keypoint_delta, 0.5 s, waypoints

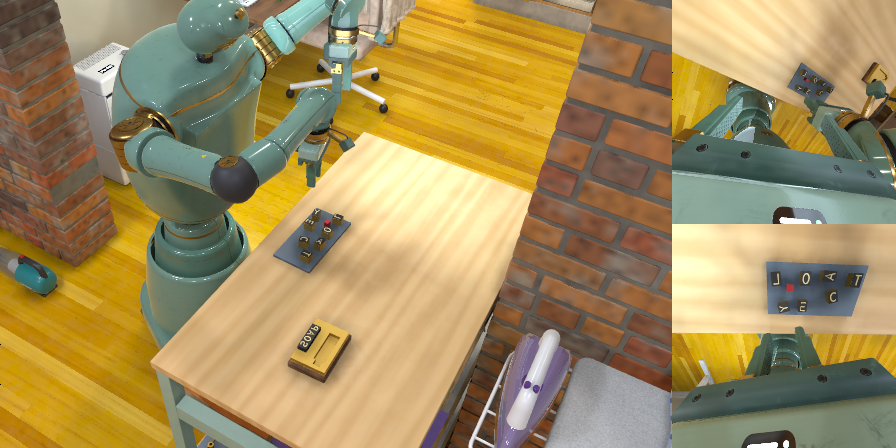R -10 1042 1232, -1 100 0, -27 0 -96, 32. L 52 888 1371, 1 96 -29, -22 -28 -93, 110. Base. Camera 1185, 3 70 72, 100 -4 0

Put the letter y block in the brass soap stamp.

R503533502502499501502500501 L524491536520481480495505476 B500500500
